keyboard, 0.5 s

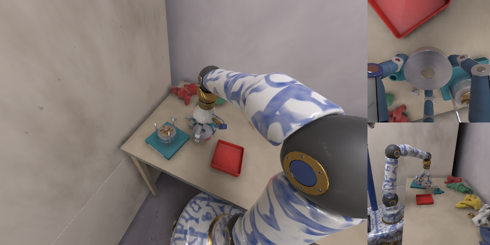R 81 457 373, 0 100 1, -100 0 -10, 79, tips 0 -50 146, 40 24 146, -40 23 146. Base. Camera 553, 0 73 68, 100 0 0

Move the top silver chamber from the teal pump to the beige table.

> f68 x15
